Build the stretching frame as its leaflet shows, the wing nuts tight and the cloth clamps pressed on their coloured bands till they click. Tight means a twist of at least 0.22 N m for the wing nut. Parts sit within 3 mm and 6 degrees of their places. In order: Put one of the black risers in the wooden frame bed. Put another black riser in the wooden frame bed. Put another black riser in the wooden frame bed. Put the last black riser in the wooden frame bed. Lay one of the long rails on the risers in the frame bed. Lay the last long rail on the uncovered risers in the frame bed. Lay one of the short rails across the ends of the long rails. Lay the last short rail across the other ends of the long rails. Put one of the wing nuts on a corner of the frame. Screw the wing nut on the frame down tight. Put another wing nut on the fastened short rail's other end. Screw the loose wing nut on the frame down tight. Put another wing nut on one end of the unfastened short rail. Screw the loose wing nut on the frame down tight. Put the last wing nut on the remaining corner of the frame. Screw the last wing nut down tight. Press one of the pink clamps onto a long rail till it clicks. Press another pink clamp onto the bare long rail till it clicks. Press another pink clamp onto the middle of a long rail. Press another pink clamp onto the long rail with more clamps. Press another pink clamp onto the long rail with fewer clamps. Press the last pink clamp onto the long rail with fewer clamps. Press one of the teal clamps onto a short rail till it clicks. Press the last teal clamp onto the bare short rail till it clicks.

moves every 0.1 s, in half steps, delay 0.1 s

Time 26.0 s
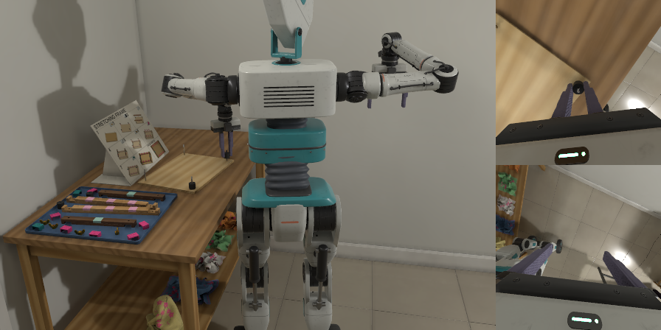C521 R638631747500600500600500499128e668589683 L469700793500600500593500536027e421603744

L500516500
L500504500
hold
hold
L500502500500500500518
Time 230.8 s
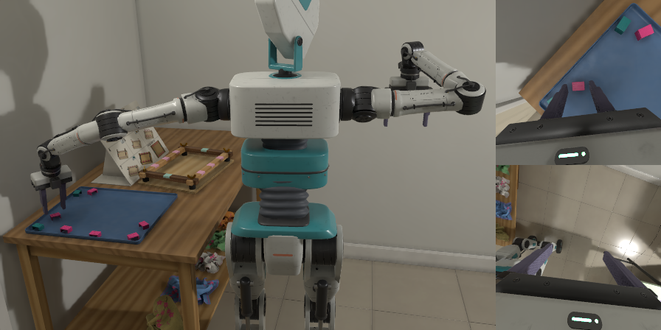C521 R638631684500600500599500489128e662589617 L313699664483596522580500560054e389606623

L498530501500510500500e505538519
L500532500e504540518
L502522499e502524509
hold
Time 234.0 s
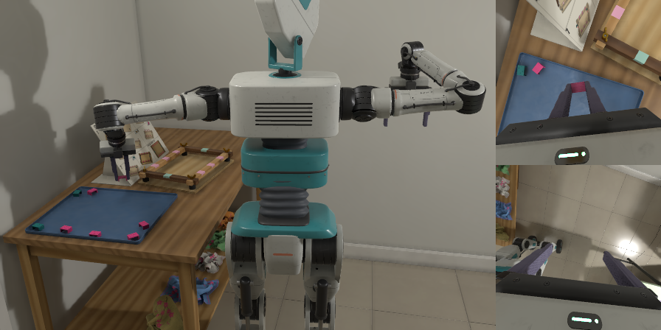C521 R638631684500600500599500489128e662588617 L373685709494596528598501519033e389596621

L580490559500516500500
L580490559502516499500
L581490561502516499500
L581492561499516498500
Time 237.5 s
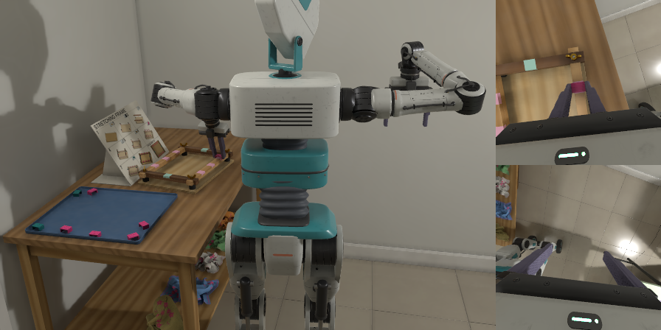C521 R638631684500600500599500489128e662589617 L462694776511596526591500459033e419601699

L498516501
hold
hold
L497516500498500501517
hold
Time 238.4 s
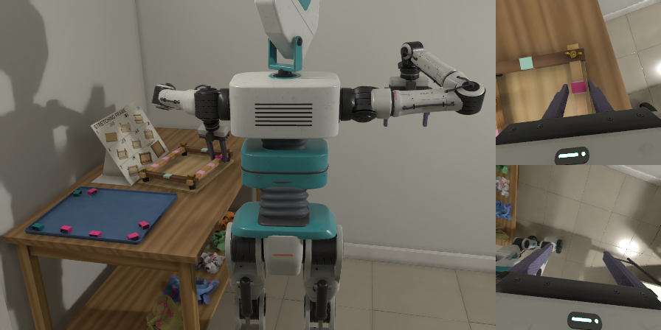C521 R638631684500600500599500489128e662589617 L461697776511596525591500459050e419602699

L502484499498500501500
L501466502492500503500
L494450492488500504500
L479442476487500505500
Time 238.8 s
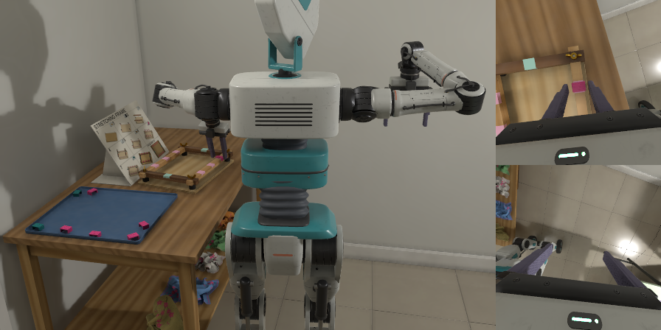C521 R638631684500600500599500489128e662589617 L461690776509597521591500459050e420599700

L457456455485500507500
L441480437485500507500e460476468
Re500498500 L430496427487498505500
L428500424487498505500
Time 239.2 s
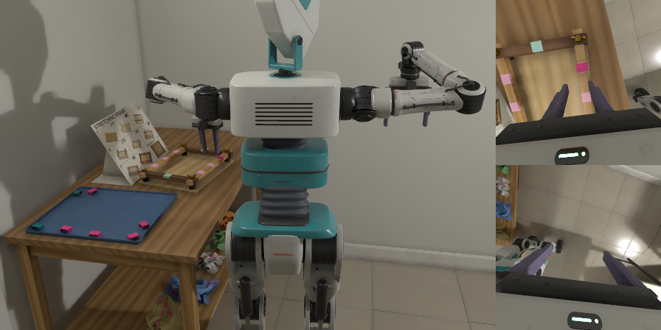C521 R638631684500600500599500489128e662588617 L449684763504599511592500460050e411594693

L430502423485500507500
L431502425485500507500
L429500426488498504500
L429500426494498502500
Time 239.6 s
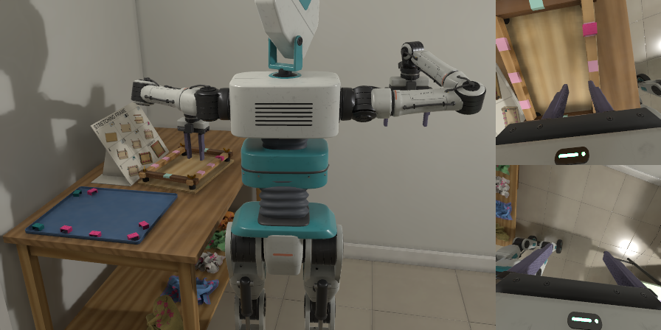C521 R638631684500600500599500489128e662589617 L434684747500600502592500461050e401594682

L428500424
L428500424
L431500425
L431502425498498501500
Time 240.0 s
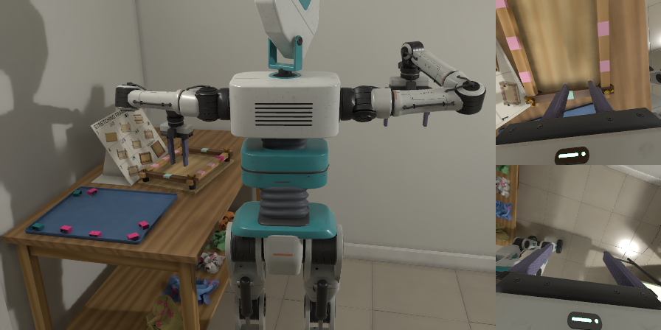C521 R638631684500600500599500489128e662589617 L418684730500600501592501461050e391595663

L429504426
L428506424
L428508424
L431510425e495510415
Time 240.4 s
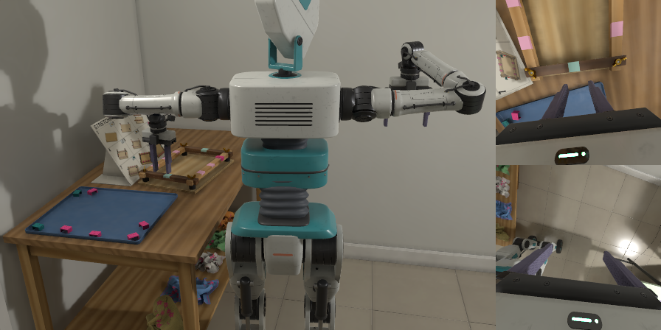C521 R638631684500600500599500489128e662589617 L403685714500600501592501462050e387595643

Re500502500 L432510426e499514417
L431510425497498500500e504510421
L429510426
L428512424
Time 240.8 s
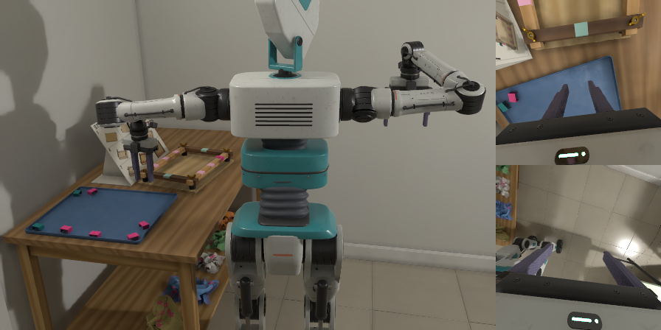C521 R638631684500600500599500489128e662588617 L387687697500600500593500462050e388597626

L429510426501498502500
L429508426e516504436
L429508426e516508446
L429510426
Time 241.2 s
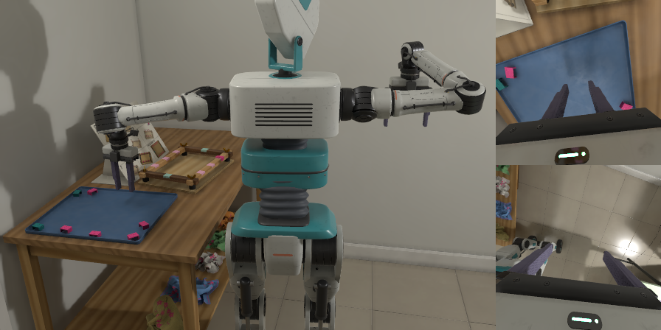C521 R638631684500600500599500489128e662588617 L372689681500600501593501463050e391598612

L431512425
L430510423498498501500
L429510426
L429510426e510510480
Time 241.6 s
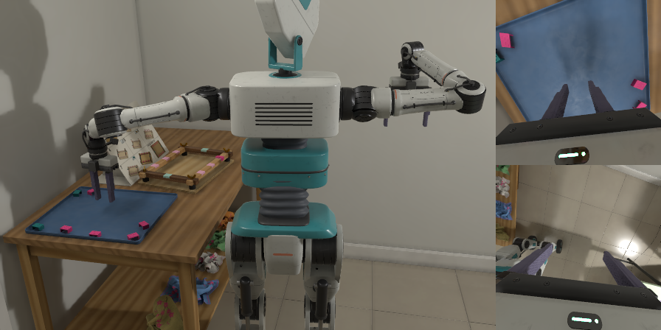C521 R638631684500600500599500489128e662588617 L356692665500600501593500464050e394597605

L429510426500498500500e509514483
L429510426e507512489
L430510427
L434510429
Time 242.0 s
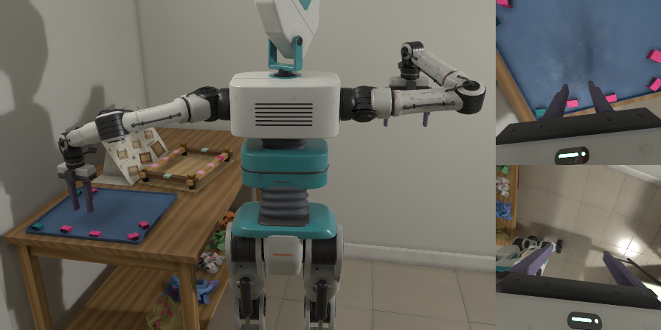C521 R638631684500600500599500489128e662588617 L341694648500600501594500465050e395600603

L447514442
L462520461
L478520479
L491512492
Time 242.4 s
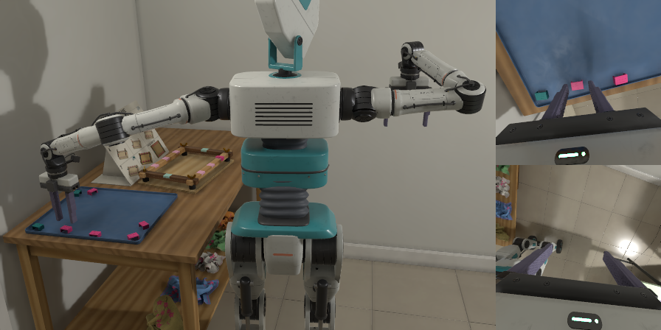C521 R638631684500600500599500489128e662588617 L332698639500600501594500465050e394604606

hold
hold
hold
hold
L498514501500498500500
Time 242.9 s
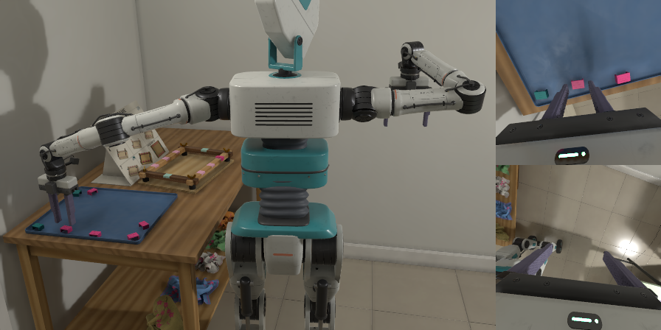C521 R638631684500600500599500489128e662588617 L332698639500600501594500465050e394604606

L497530502
L497532502
L498526501
hold
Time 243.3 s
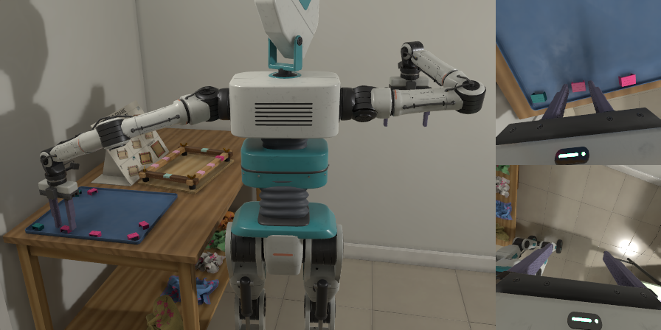C521 R638631684500600500599500489128e662588617 L332704639500600501594500465050e394607608

L500504500
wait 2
L500500500500500500460
L500500500500500500460
L500500500500500500460
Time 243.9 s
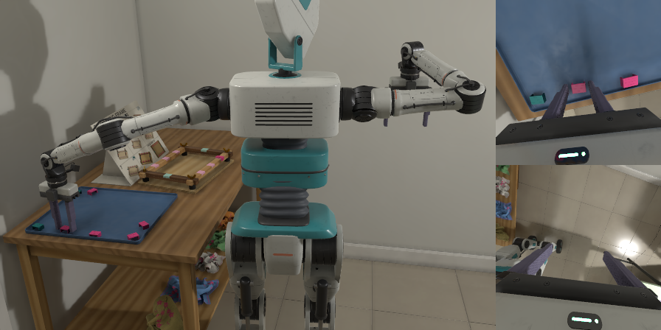C521 R638631684500600500599500489128e662588617 L332705639500600501594500465046e394607608

L500500500500500500465
L500496500
L500480500
L502460503
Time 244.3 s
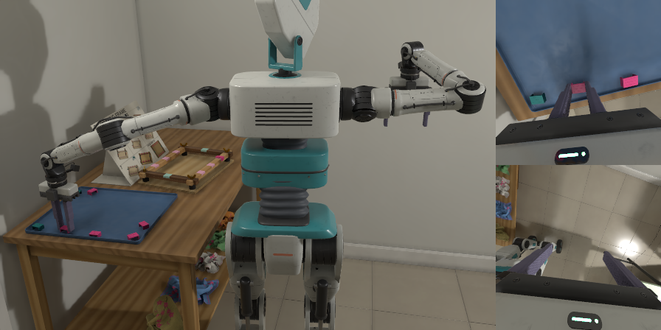C521 R638631684500600500599500489128e662588617 L332704639500600501594500465033e394606608

L509446518
L520444538
L532460564
L544480585500502500500
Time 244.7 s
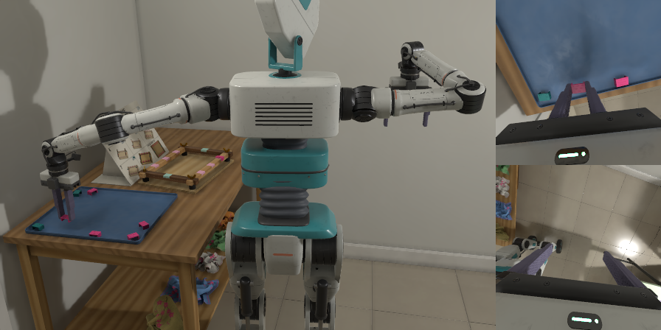C521 R638631684500600500599500489128e662588617 L335693645499600501594501465033e394600606

L547488595
L547490595
L547490593e487500535
L548488594500502497500e486502541
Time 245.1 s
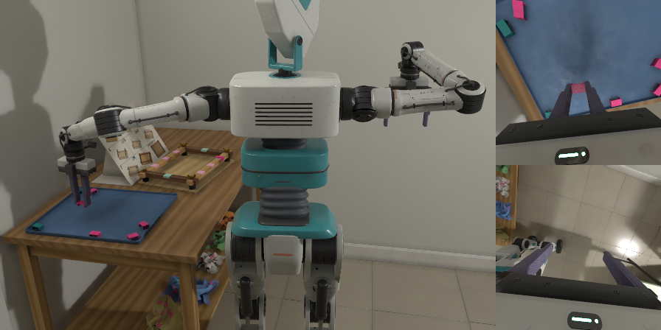C521 R638631684500600500599500489128e662588617 L345690665499600500594501465033e391598612

L547488595
L547488595500502500500
L547488595
L547490593
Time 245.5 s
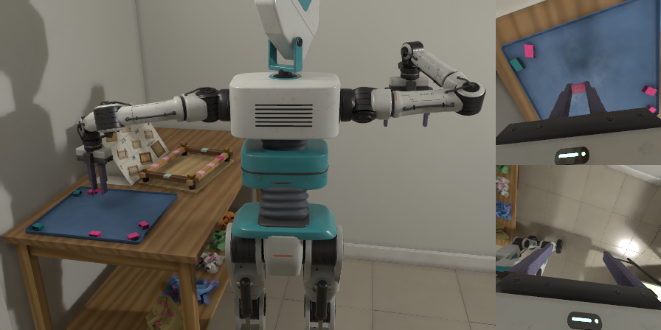C521 R638631684500600500599500489128e662589617 L355688686499600500593501463033e388597624

L546488594502502499500
L547488595
L547488595
L547488593
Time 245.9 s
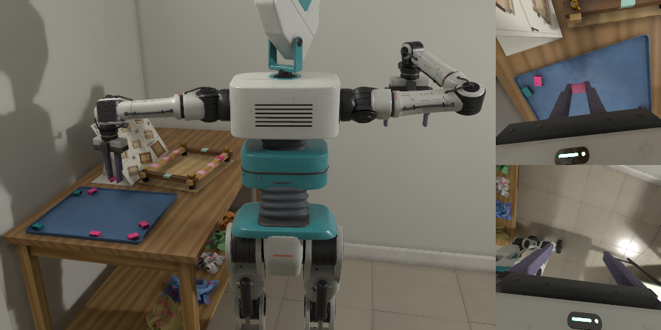C521 R638631684500600500599500489128e662589617 L365685707500600501593500463033e387596640

L547488593500502500500
L546490594e514492586
L547492595e519490589
L547494595501502502500e526490589
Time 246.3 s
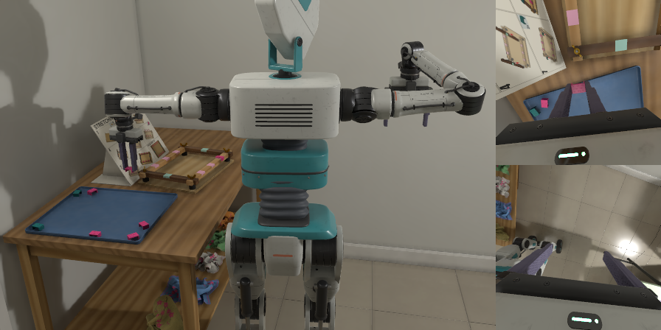C521 R638631684500600500599500489128e662588617 L376683727500600500592500462033e390594659

Re501506502 L547496595e536492591
L546498594
L542498589
L540500578
